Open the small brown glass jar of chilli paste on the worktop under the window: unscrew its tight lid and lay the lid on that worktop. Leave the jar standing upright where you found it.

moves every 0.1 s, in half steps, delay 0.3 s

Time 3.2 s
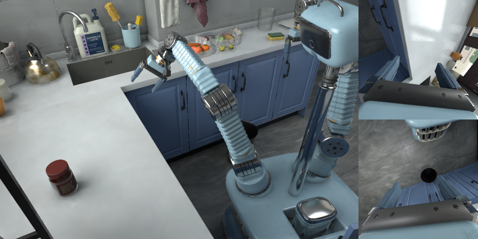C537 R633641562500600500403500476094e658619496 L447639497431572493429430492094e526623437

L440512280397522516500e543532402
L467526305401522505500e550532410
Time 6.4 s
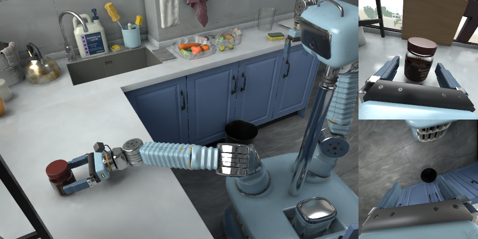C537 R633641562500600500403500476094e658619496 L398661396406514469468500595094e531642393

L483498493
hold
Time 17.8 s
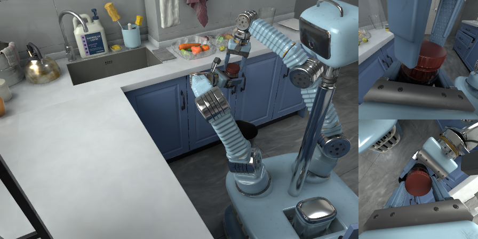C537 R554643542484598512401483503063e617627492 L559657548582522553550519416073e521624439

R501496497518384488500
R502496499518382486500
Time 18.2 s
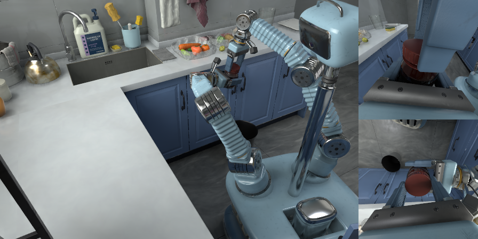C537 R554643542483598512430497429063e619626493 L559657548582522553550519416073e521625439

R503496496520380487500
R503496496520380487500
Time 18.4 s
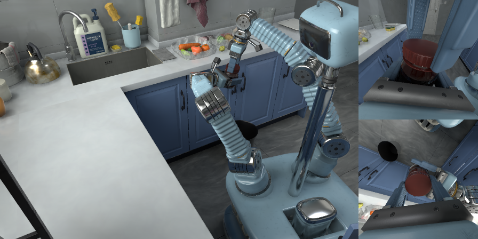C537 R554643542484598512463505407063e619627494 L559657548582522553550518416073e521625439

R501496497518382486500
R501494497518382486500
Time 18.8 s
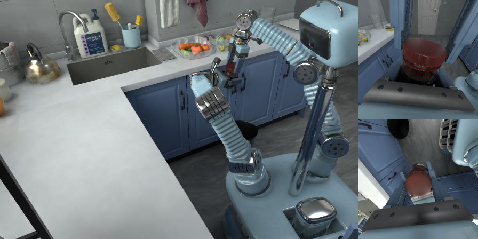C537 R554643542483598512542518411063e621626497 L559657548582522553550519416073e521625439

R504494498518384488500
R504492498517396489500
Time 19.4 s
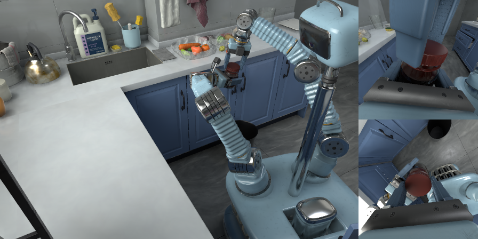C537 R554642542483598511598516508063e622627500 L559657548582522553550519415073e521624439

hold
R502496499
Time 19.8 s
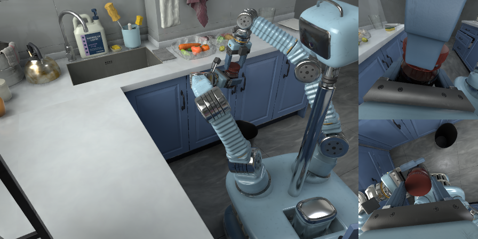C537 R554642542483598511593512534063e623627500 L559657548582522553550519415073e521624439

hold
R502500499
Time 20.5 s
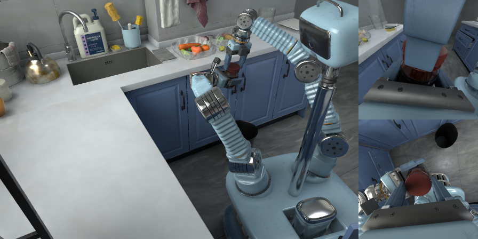C537 R554643542483598511593512534073e623627501 L559657548582522553550519415073e521624439

R503492496
R504484495
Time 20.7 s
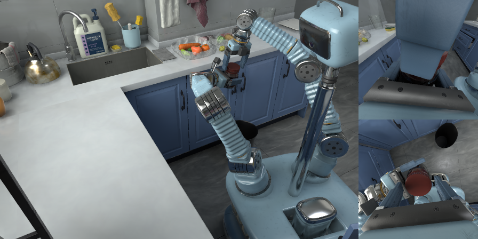C537 R554643542483598511593512534082e623627501 L559657548582522553550519415073e521624439

R506476494
R507470496 L501496497
R507474496 L494496492500496500500
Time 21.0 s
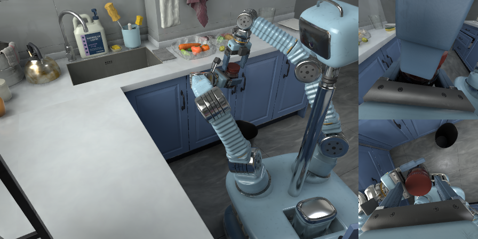C537 R554642542483598511593512534082e623627501 L559657548582522553550519415073e521624439

R505480497 L483496484500490500500
L466494470502482499500
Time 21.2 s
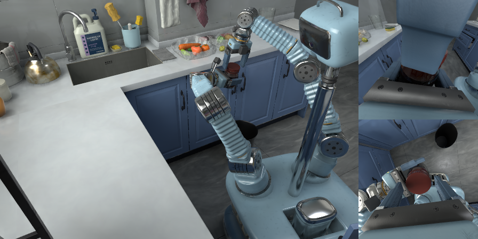C537 R555640541483598511593512534082e621628501 L559657548582522553550519415073e521624439

R504494498 L450494456502474499500
L434494444502468499500e479544391
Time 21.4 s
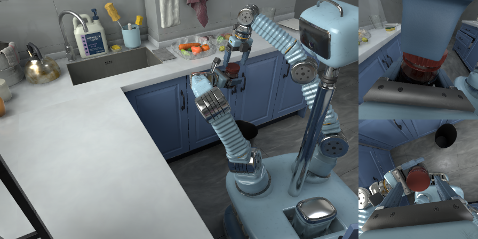C537 R555638541483598511593512534082e619629501 L559657547581522554551519416073e521625438

L424494438504464498500e493550384
L418494435504460498500
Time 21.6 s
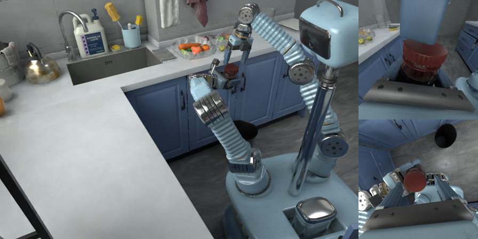C537 R555637541483598511593512534082e618630502 L556657545578522559556519419073e519626433

L415494434504458498500
L418494435502460499500
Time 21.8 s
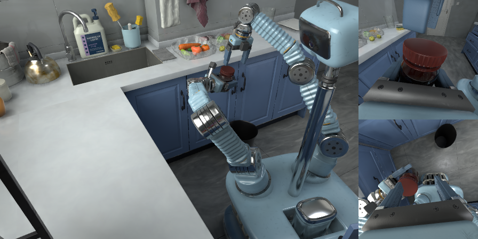C537 R555637541483598511593512534082e618630502 L549657540571521567564519426073e517631422

R502498499500500500512 L418494435504460498500
L416494431504460498500
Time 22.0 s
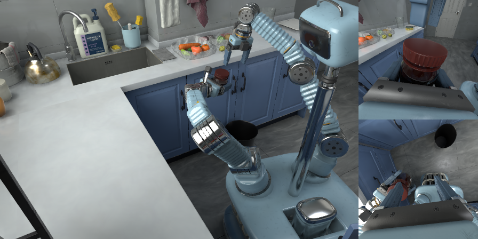C537 R555637541483598511593512534082e618630502 L541656533562519576574519436073e518636410

L416494431503460496500
L416494431501460497500
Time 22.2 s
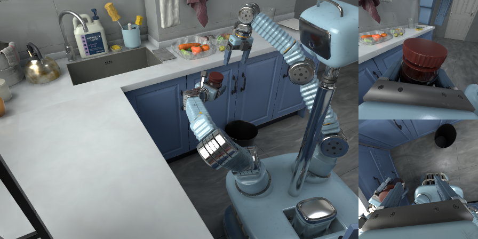C537 R555636541483598511593512534082e618630502 L532656527551518584582519447073e523640400

R504496498 L416494431501460497500
L413494431504460498500
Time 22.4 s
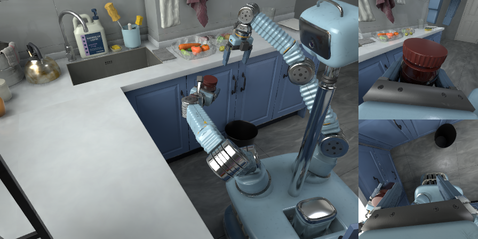C537 R555637541483598511593512534094e617630502 L524656520538516591589519459073e530644392

L413494431504460498500
L412494429504458498500
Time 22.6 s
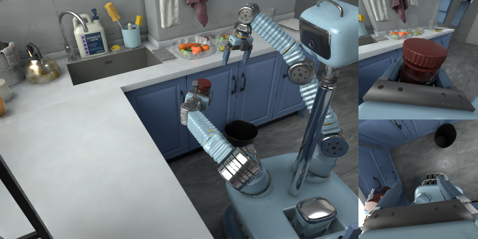C537 R555637541483598511593512534094e617630502 L516656513526515596594518472073e538647386

L411494427503458496500
L411494427503458496500
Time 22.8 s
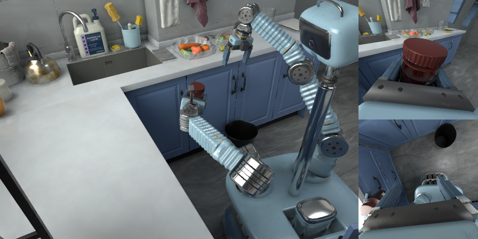C537 R555636541483598511593512534094e617630502 L507656506512514598597518485073e546649383

L413496426503460496500
L412496424502458499500e537502501
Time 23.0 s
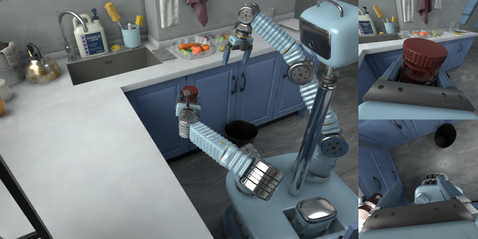C537 R555636541483598511593512534094e617630502 L498656499499512599599517499073e552650381

L411494423504458498500
L411494423503458496500
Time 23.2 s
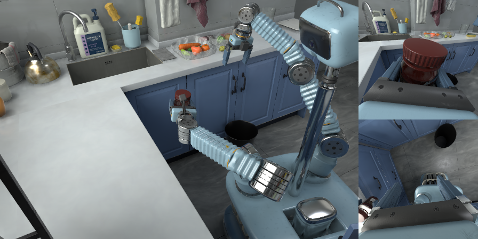C537 R555636541483598511593512534094e617630502 L490656492485511598598516513073e558651380

L414496423503458496500
L414494423503458496500
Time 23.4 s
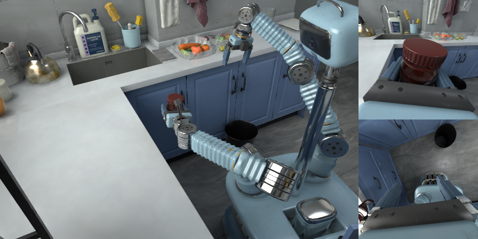C537 R555636541483598511593512534094e617630502 L481656484471510595595515527073e562651380

L413494422503458496500
L413496422503458496500
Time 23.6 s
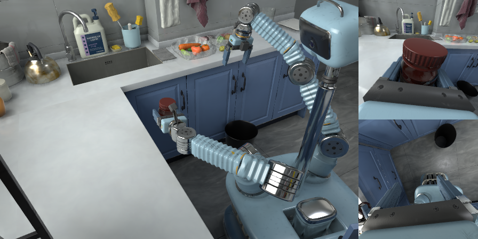C537 R555636541483598511593512534094e617630502 L473656477458509590591513540073e565651380

L413496422502458499500
L415496421504458498500
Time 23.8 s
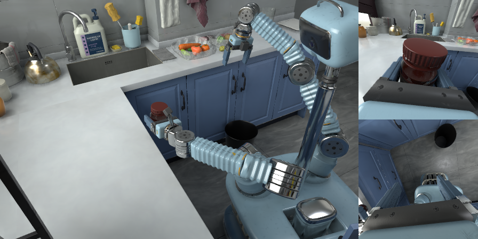C537 R555636541483598511593512534094e617630502 L464656469446509584584512553073e566650381

L417494420503458496500
L416496418503458496500
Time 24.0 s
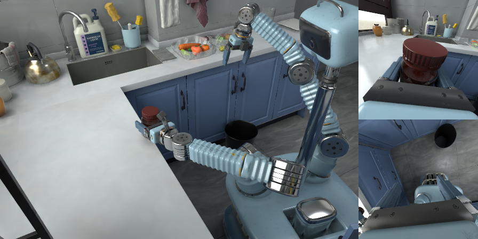C537 R555636541483598511593512534094e618630502 L456656461435509575576510564073e566649382

L417496420501458497500
L416496418504458498500
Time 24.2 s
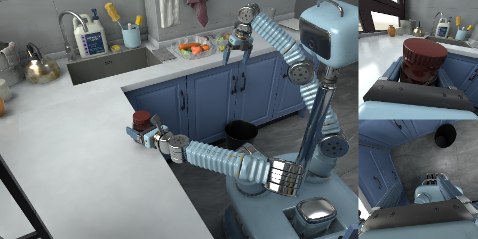C537 R555636541483598511593512534094e618630502 L447656453425508566566509574073e564649382

L418494419504460498500
L419494421503460496500
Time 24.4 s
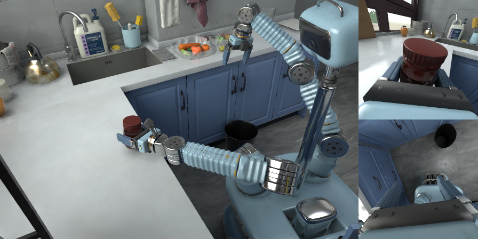C537 R555636541483598511593512534094e618630502 L439656445417509555555507583073e562648382

L418496419503458496500e443490512
L421498420501458497500e440490514
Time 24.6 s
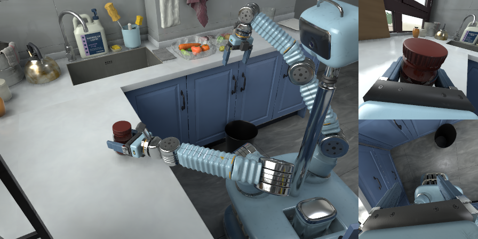C537 R555636541483598511593512534094e618630502 L431656437410509542543506590073e558649382

L423498419502458499500e434492517
L424500420504458498500e433490522
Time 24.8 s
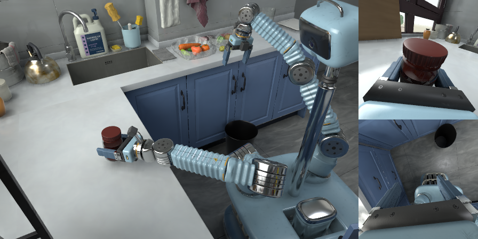C537 R555636541483598511593512534094e618630502 L423656428405510530530504595073e553649382

L424500420504458498500e427490530
L425500422503458496500e426490535
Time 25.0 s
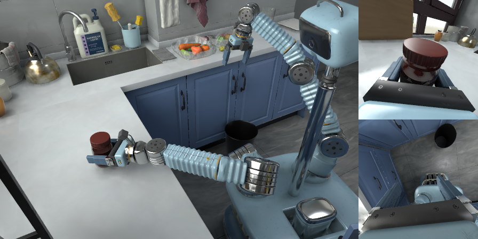C537 R555636541483598511593512534094e618630502 L415656420402511516517503599073e548648383

L429500427501460497500e425492538
L439504437501466497500e430496535
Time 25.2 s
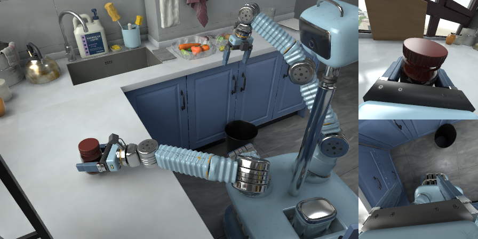C537 R555636541483598511593512534094e618629502 L407657412401511502502502600073e541647385

L456506451502474499500e444502527
L473508471500484500500
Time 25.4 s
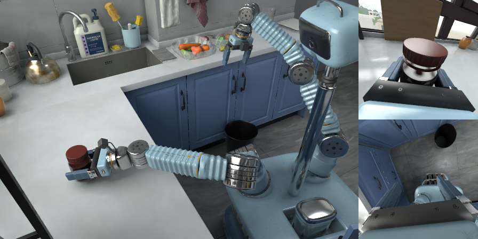C537 R555636541483598511593512534094e618630502 L400658403401513488488500599073e534647387

L486508487498492501500
L495506498
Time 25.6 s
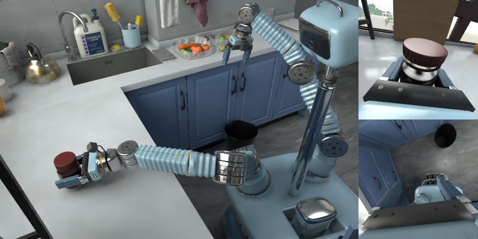C537 R555636541483598511593512534094e618630502 L393659396404514476476500597073e527647391

L500502500
L503498501500500500500
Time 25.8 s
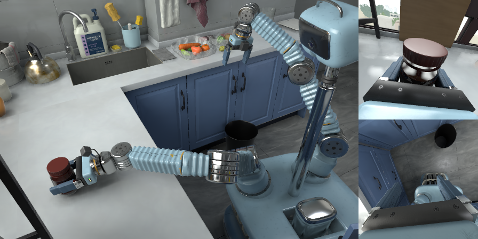C537 R555636541483598511593512534094e618630502 L390661392406514470470499595073e524647392

hold
hold
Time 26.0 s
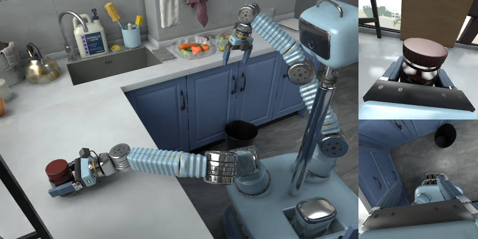C537 R555636541483598511593512534094e617630502 L389662392406514469469500595073e522648392

hold
R502498499 L501498502500500500517
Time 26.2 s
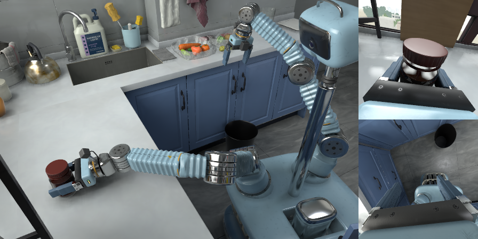C537 R555636541483598511593512534094e617630502 L389662392406514469469500595073e522648392

hold
hold
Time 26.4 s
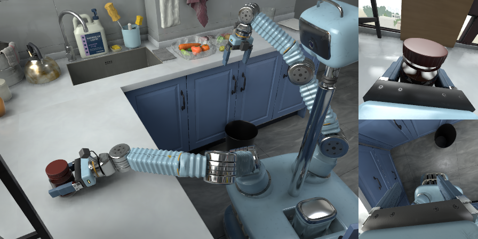C537 R555636541483598511593512534094e617630502 L389662392406514469469500595073e522648392

hold
hold
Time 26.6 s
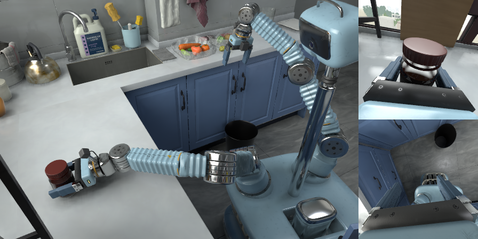C537 R555636541483598511593512534094e617630502 L389663392406514469469500595088e522648392

L504490500501500497500
L509480500503500494500
L514464501504500486500
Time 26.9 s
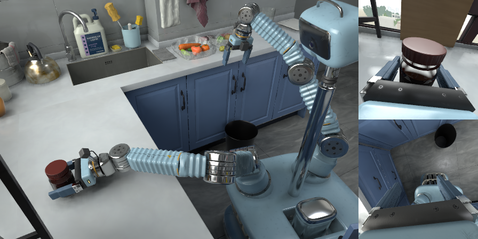C537 R555636541483598511593512534094e617630502 L389663392406514469469500595090e522648392

L519454501506500481500
L518448504507498476500e510444562
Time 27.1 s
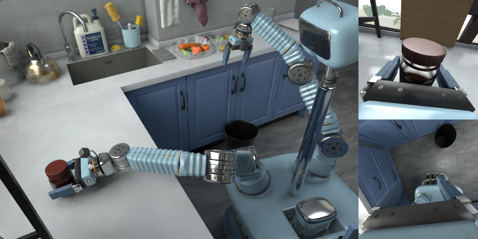C537 R555636541483598511593512534094e617630502 L389662393406515469469500595090e522648393

L516446505510498472500
L514450506511500469500
